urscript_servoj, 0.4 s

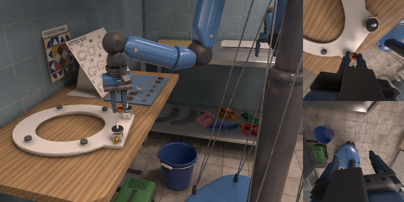R joints 50 -8 118 0 -110 -15, 270 -442 112, 0 0 -100, -57 -82 0, 94. L joints 79 3 107 0 -110 -98, 151 575 113, 1 0 -100, -33 -94 0, 25. Torso joints 831. Base. Camera -577 928 509, 75 -50 -42, -56 -83 -2
servoj([0.8741, -0.1447, 2.0663, 0.0004, -1.9195, -0.2698]) # right
rq_move(0) # right
servoj([1.3793, 0.0500, 1.8644, 0.0061, -1.9146, -1.7179]) # left
rq_move(188) # left
set_torso([0.831])
set_base([0.000, 0.000, 0.0000])

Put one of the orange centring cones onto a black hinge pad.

servoj([0.8734, -0.1433, 2.0640, -0.0003, -1.9189, -0.2693]) # right
servoj([1.4969, 0.1145, 1.7769, -0.0015, -1.8945, -1.7473]) # left
rq_move(254) # left
set_base([0.000, 0.000, 0.0002])
